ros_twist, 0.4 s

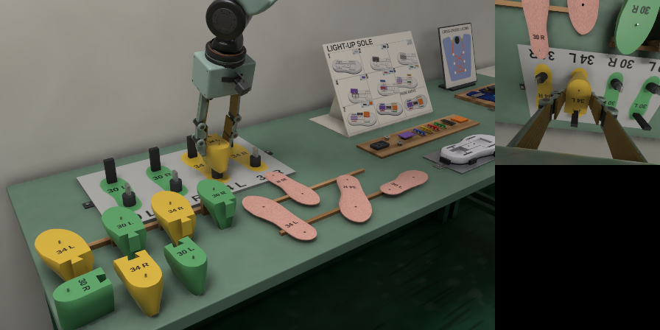R 515 -830 101, -1 -27 -96, 100 -3 0, 59. Camera 1027 97 570, -49 -75 -45, -83 55 0

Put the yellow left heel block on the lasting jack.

twist: {linear: {x: 0.000, y: 0.000, z: 0.003}, angular: {x: 0.00, y: 0.00, z: 0.00}}
gripper: {position: 0.075}
